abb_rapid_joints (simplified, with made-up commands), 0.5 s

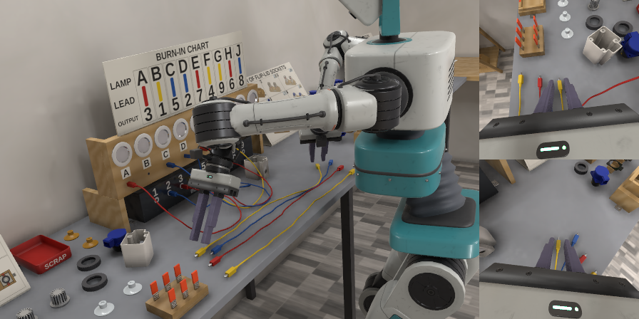R joints 98 36 -126 132 62 -96 -17, 357 -281 823, 26 -52 -82, -89 -45 0, 26. L joints 92 35 -115 101 -110 97 -29, 465 311 825, 7 57 -82, 99 -13 0, 26. Torso joints 330. Base. Camera -138 1121 1393, 47 -81 -35, -88 -46 -11
T_ROB_R: MoveAbsJ [97.6,36.3,-126.1,132.1,61.7,-96.5,-16.6], v10, fine, tool0;
T_ROB_R: g_MoveTo 25.8;
T_ROB_L: MoveAbsJ [92.3,35.4,-114.7,100.8,-110.5,97.1,-29.1], v10, fine, tool0;
T_ROB_L: g_MoveTo 25.8;
Set_torso [330.0];
Set_base [0.0,0.0,0.0];

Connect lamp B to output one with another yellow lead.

T_ROB_R: MoveAbsJ [94.4,35.1,-127.9,129.9,58.1,-95.0,-15.7], v50, fine, tool0;
T_ROB_L: MoveAbsJ [89.5,34.4,-115.9,99.0,-112.9,94.5,-29.0], v50, fine, tool0;
